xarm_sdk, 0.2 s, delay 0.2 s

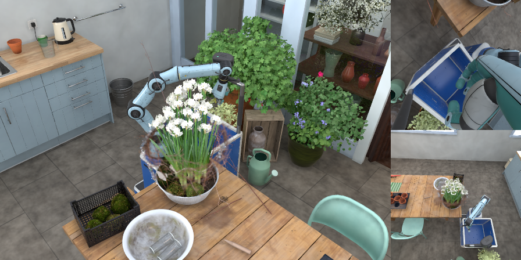R -141 259 1079, -60 -27 -75, 77 6 -63, 17, tips 20 32 128, 21 80 130, 7 52 88, -12 48 78, -25 47 71. Camera 1386 1599 2360, -54 -58 -61, -73 69 0
arm.set_servo_cartesian([-141.4, 259.4, 1078.7, -140.0, 9.7, 102.8])
arm.set_gripper_position(123)
arm.move_thumb(19.9, 31.5, 128.0)
arm.move_index(20.6, 80.0, 129.8)
arm.move_middle(7.4, 51.8, 88.0)
arm.move_ring(-11.7, 47.8, 78.5)
arm.move_little(-25.3, 46.7, 70.8)

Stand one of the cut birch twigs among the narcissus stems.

arm.set_servo_cartesian([-138.4, 329.8, 1072.7, -147.5, 6.9, 93.6])
arm.move_thumb(19.9, 31.9, 127.7)
arm.move_index(19.8, 80.0, 129.6)
arm.move_middle(7.6, 52.2, 87.6)
arm.move_ring(-11.9, 48.1, 77.7)
arm.move_little(-24.9, 46.7, 70.5)
